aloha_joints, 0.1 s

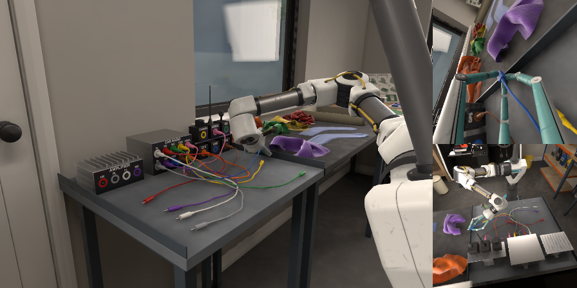R joints 145 45 -123 102 -125 109 115, 698 -443 27, 29 -84 -46, -16 43 -89, 9, tips 0 -23 199, 4 2 199, -5 1 199. Torso joints 99. Base. Camera 88 522 357, 64 -72 -26, -75 -66 0
[2.526, 0.782, -2.142, 1.774, -2.177, 1.896, 2.007, 0.05, 0.000, -0.023, 0.199, 0.004, 0.002, 0.199, -0.005, 0.001, 0.199, 0.099, 0.000, 0.000, 0.000]

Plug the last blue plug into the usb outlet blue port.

[2.525, 0.765, -2.156, 1.785, -2.203, 1.917, 2.024, 0.00, 0.000, -0.020, 0.198, -0.001, 0.000, 0.197, 0.000, -0.001, 0.197, 0.098, 0.000, 0.000, 0.000]
